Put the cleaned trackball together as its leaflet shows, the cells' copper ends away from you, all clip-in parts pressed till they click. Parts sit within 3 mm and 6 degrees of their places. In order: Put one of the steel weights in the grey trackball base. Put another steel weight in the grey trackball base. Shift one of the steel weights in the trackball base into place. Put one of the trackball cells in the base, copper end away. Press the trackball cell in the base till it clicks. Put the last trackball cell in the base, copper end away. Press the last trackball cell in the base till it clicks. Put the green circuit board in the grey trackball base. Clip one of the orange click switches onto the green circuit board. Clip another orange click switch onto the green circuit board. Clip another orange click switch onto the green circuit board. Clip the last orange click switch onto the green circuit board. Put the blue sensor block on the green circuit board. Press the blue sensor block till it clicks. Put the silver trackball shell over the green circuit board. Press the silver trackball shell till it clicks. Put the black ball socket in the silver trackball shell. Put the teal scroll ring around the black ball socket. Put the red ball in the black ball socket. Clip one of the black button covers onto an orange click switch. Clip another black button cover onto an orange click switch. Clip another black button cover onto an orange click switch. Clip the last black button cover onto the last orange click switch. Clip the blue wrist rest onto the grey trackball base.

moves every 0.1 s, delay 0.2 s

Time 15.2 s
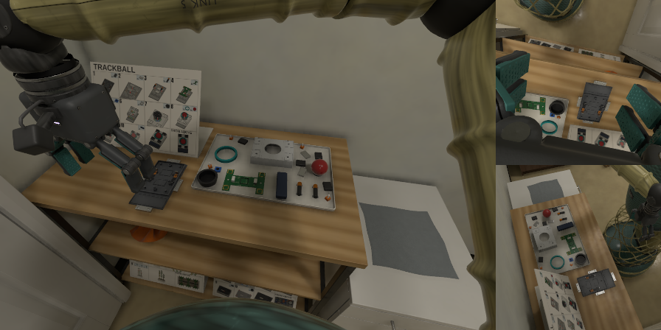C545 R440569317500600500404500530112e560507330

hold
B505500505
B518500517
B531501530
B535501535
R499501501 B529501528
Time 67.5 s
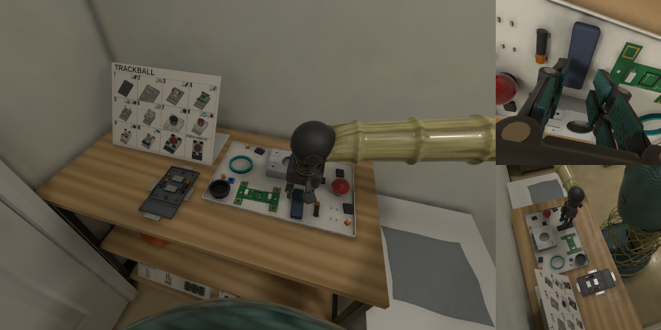C545 R535626354508596527404500530034e645551305

R514506497
R506504499
hold
hold
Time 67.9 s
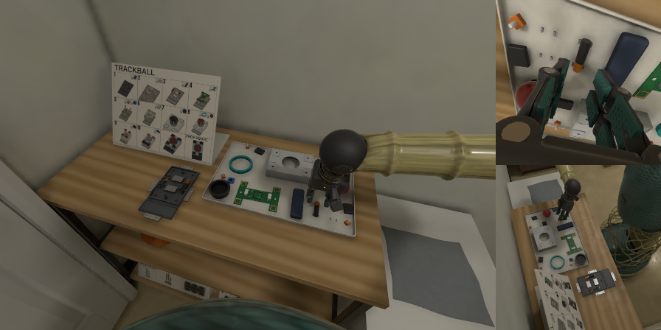C545 R547628351509595529405500530034e654553294

hold
R500508500500499500490
R500517500
R500519500
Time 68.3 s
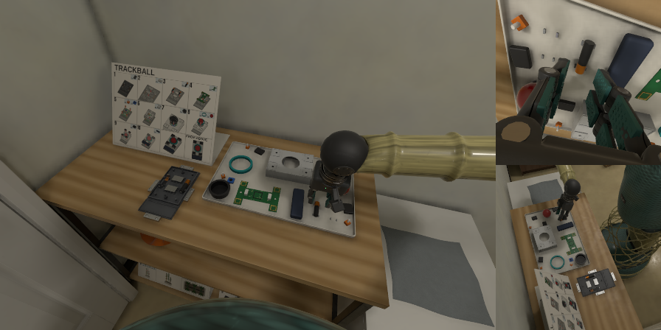C545 R547629351509595529405500530034e654553294

R499514500
R499507500
hold
hold
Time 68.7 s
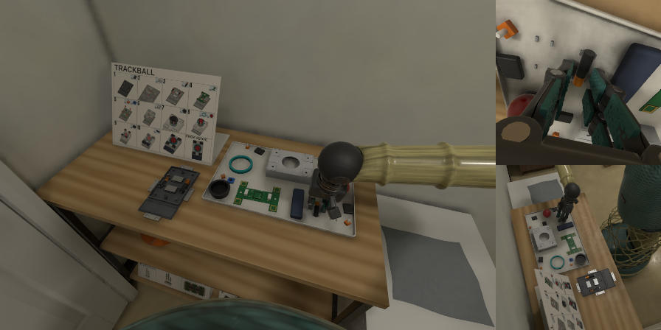C545 R547636351509595529404500530024e654557295

R500500499500500500484
hold
hold
hold
hold
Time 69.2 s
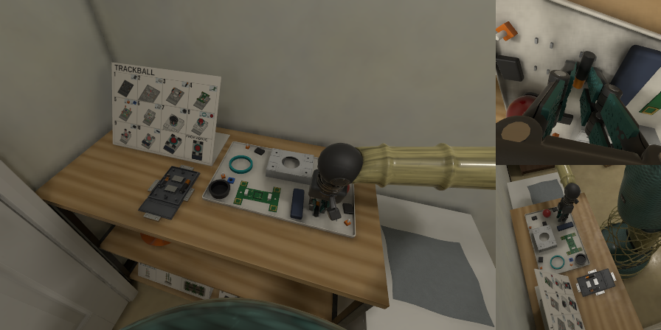C545 R547636351509595529404500530014e654557295

R499500500500500499495
hold
R500500501500500500500
hold
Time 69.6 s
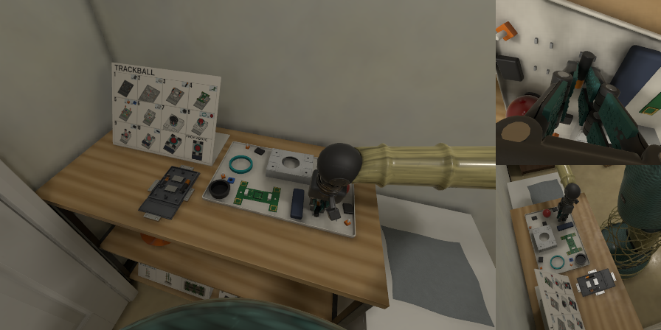C545 R547636351510595529404501530013e654557296

hold
hold
R498491500e500499500
R495481501
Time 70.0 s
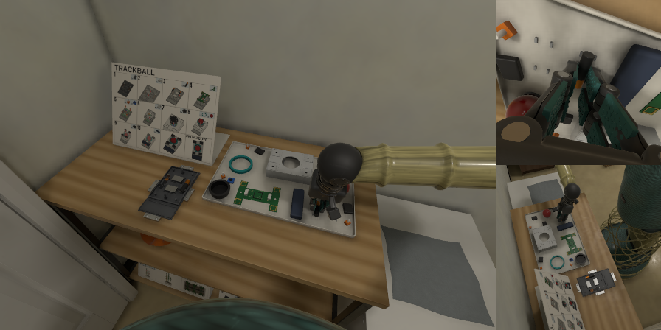C545 R547636351509595529404500530013e654557296

R484474503
R471472507
R457480510e467484535
R449489512e459492542
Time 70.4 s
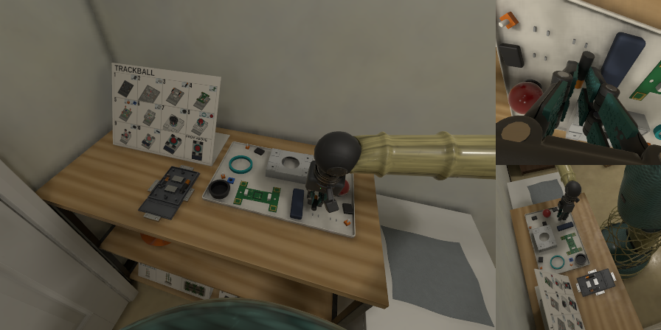C545 R543628352509595529404500530013e652554297

R447497512e453497544
R446499512e452497541
R446499512e452497537
R446500512e451498534
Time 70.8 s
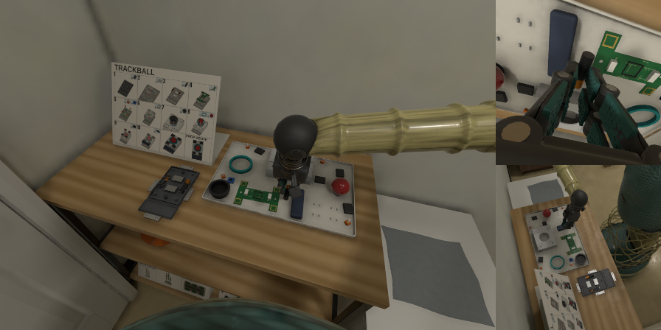C545 R522623357510595528405501530013e635549314

R446500512e451498531
R446499512e449501529
R446499512e449502526
R446500512e449502523
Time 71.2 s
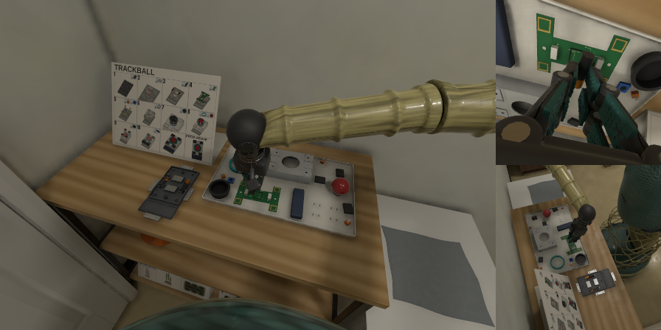C545 R499623363510595528405501530013e613547330

R447500512e449503520
R447500512
R447500512
R446500512
